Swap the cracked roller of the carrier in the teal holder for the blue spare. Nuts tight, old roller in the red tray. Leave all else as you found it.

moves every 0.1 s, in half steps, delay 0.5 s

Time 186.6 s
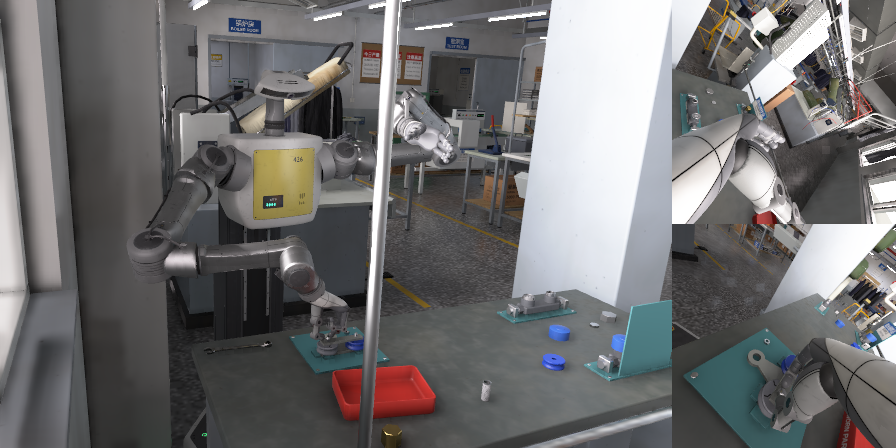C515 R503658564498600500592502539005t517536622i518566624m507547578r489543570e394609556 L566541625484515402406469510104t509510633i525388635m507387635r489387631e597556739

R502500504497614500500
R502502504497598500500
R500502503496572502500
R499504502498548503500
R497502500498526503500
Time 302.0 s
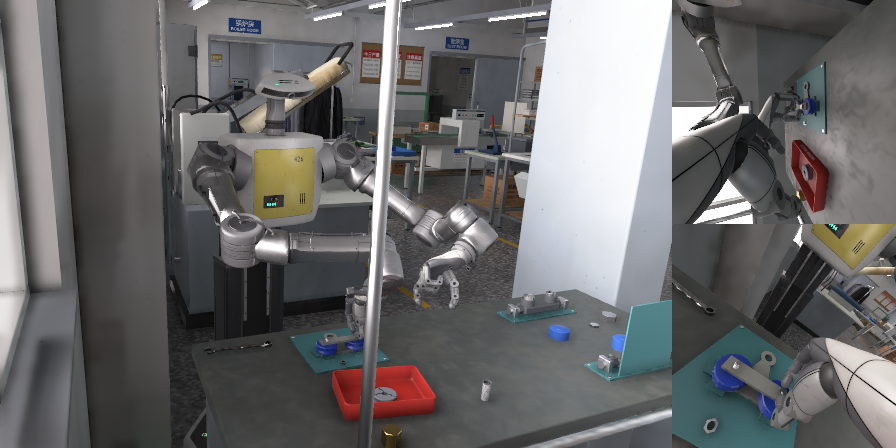C515 R521659571500600500463500593001t518538623i519565624m507547580r489544571e449595557 L569634567490564424599505491043t512490634i516409635m507453580r489457571e584616684

R496500502498572499500t501506498r500500497
R496500502501590498500t500507498m500500497r500500497e416514479
R496500502501602498500t500508498i501493497m500500497r500500497
R496500502501606498500t501509497i502492496m500500497r500500497
R496500502498608499500t501509497i502491496m500500497r500501497
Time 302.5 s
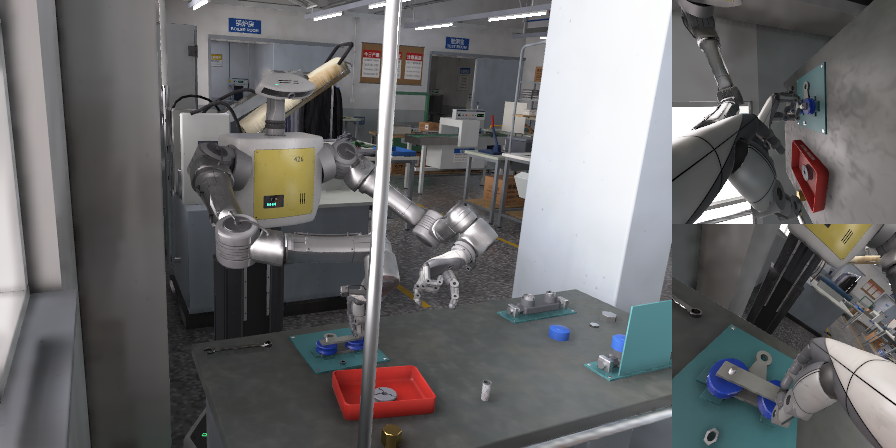C515 R521659572499600500478500598000t518540622i519563624m507547578r489544570e447595556 L569634567490564424599505491043t512490634i516409635m507453580r489457571e584616684

R498500503498610499500t501510496i502490495m500500497
R498502503500608497500t501510496i502489495m500500497r500501498e431550515
R498502503501608496500t501511496m500501497r500501498
R498502503500608497500t501511496i501489495r500501498
R499502504498608499500t501511496m500501498r500501498
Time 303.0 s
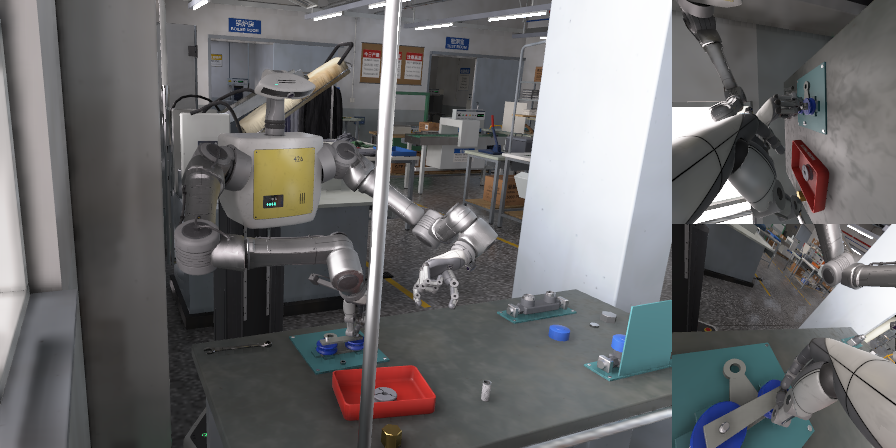C515 R521659572499600499566501575000t518541623i519564624m507547573r489544564e420599551 L569634567490564424599505491043t512490634i516409635m507453580r489457571e584616684

R500502503498608499500t501510496
R500502503498610499500t501511496r500501499
R500502503497608500500t501511496
R500502503497598500500t501511496
R500502503497584500500t501511496
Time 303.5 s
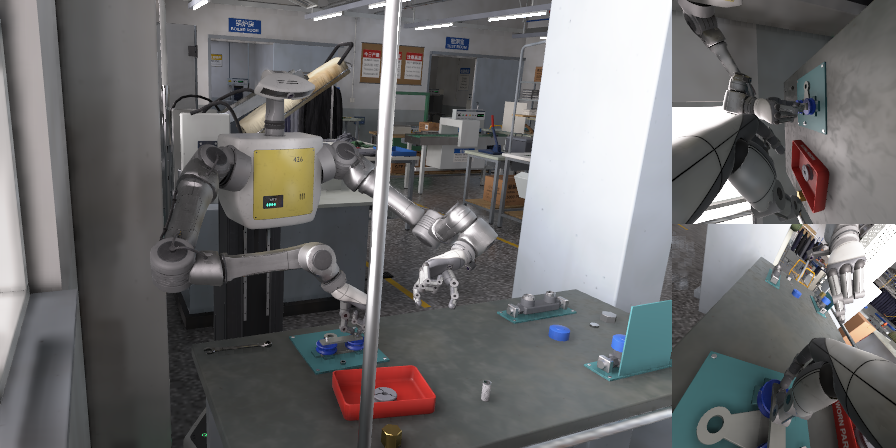C515 R521659572499600501599501488000t518541623i519564624m507548569r489546561e409617559 L569633567490564424599504491043t512490634i516409635m507453580r489457571e584617684

R499502502497564500500t501511496
R499502502499542502500t501511496
R497502500499522502500t500511496
Rt500511496
R497502500499502502500t500511496
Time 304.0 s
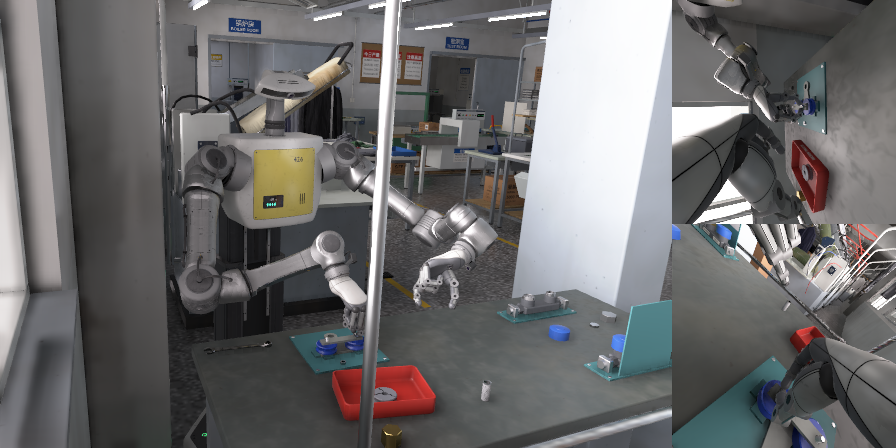C515 R521659572501600501553500415000t518541623i519563624m507548568r489547560e424635575 L569634567490564424599504491043t512490634i516409635m507453580r489457571e584617684

Rt500511496
R497498500500500500500t500511496
Rt500511496
Rt500510495
Rt500511495
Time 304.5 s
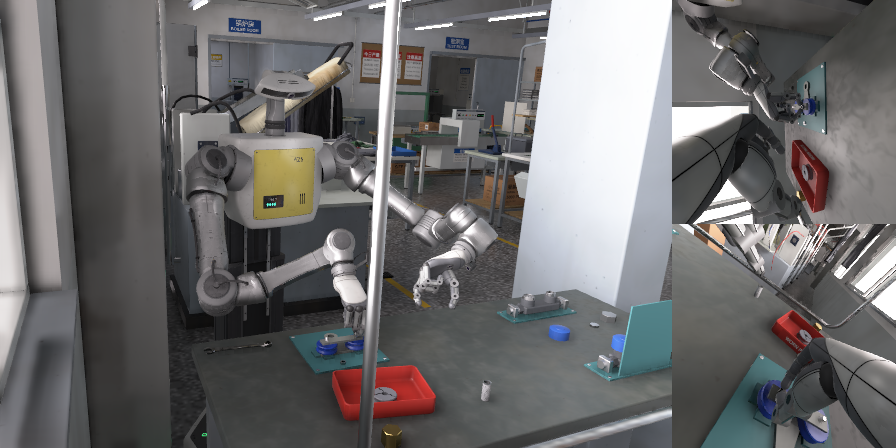C515 R521659572500600500535500406000t518541623i519563624m507548568r489547560e430638579 L569633567490564424599504491043t512490634i516409635m507453580r489457571e584617684

Rt500509496i502490495
R497500500t500504499i501496498
R497502500500496500500t500500501i500501500
R496502502500486500500t500499500
R496502502499472502500i500501500
R497500500500448500500t500498500i500501500
R497496500500422500500t499497500i499503500e434458445
R496494499503400500500t499496500i499504500
